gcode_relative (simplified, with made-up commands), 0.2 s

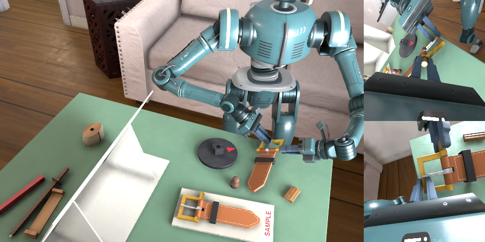R 386 -45 30, 36 75 -56, 90 -43 0, 12. L 469 -2 62, -38 -79 -48, -27 59 -76, 14. Base. Camera 1333 -334 979, -74 -4 -67, -5 100 0

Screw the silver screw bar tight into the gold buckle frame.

T1 G91 G1 X0.0 Y0.0 Z0.0 A0.0 B0.0 C0.0 S0.0
T2 G91 G1 X1.0 Y-0.3 Z-0.1 A-6.4 B-17.9 C-9.2 S24.5
